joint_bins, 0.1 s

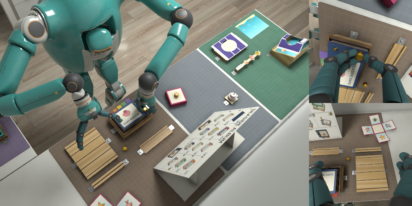R joints 52 68 -32 131 48 -90 153, 489 -253 995, 63 -3 -77, -1 -100 3, 126, tips 0 -93 133, 12 92 135, -12 91 135. L joints 100 30 -90 85 -85 74 87, 463 -3 877, -1 1 -100, 98 22 -1, 12, tips 0 14 144, 12 -15 147, -12 -13 146. Torso joints 473. Base. Camera 913 -425 2016, -34 36 -87, 65 76 6

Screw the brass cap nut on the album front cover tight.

128 128 128 128 128 128 128 255 128 128 128 128 128 128 128 128 128 127 128 130 127 128 129 83 0 128 127 127 128 129 127 128 128 128 128 128 128 128
